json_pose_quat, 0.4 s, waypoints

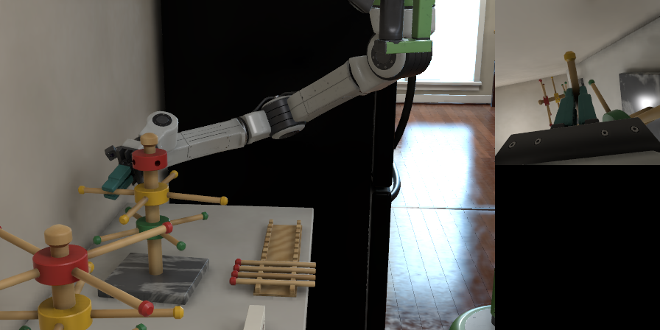R 971 -18 203, 58 72 -37, -16 -35 -92, 11. Base. Camera 1017 1441 671, -22 -93 -28, -97 23 -1
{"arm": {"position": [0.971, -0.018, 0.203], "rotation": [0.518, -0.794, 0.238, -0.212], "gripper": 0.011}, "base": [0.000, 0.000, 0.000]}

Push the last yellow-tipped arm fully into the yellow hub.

{"arm": {"position": [0.972, -0.020, 0.204], "rotation": [0.406, -0.860, 0.242, -0.195], "gripper": 0.000}}
